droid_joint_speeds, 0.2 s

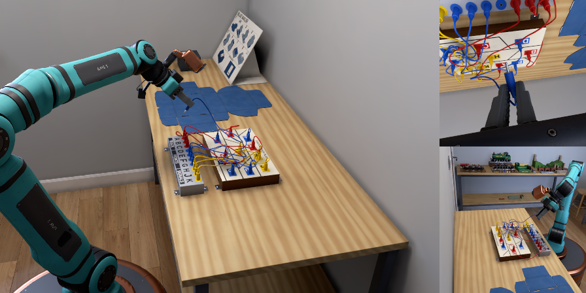R joints -38 -25 120 -33 56 54, 478 202 1026, 67 -5 -74, 6 100 -1, 11. Camera 20 -981 1604, 37 78 -51, 90 -43 1

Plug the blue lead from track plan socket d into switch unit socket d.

[-0.25, 0.11, 0.42, -0.63, -0.06, 1.07, 1.00]
